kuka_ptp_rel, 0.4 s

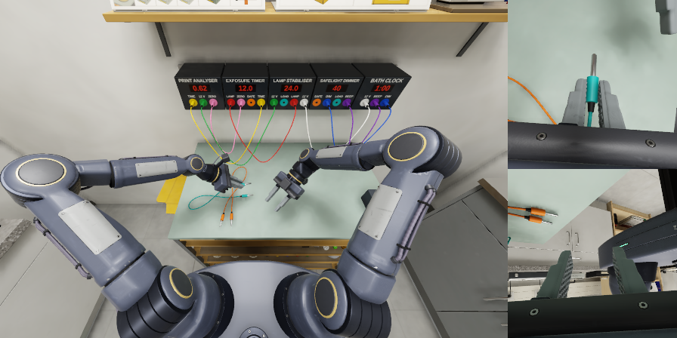R joints 11 42 13 100 15 69 50, 373 -74 144, -48 62 -62, -79 -61 1, 43. L joints 37 44 50 112 -20 27 -62, 461 59 150, 16 -68 -72, -98 -22 -1, 12. Torso joints 570. Base. Head 0 50. Camera 50 0 740, 64 0 -77, 0 -100 0

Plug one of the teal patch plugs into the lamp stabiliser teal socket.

L: PTP_REL {A1 2.73, A2 -15.03, A3 6.60, A4 0.88, A5 9.34, A6 0.22, A7 10.10}
L: GRIP(0.1)
